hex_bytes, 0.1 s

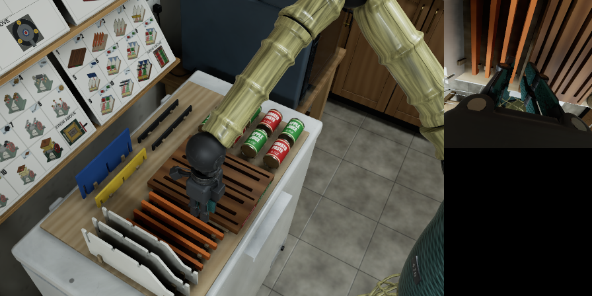R -12 929 609, -2 100 3, 53 -2 85, 22. Camera 1884, 3 75 66, 100 -4 0

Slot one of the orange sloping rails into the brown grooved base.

80E7F280C800800800CD3
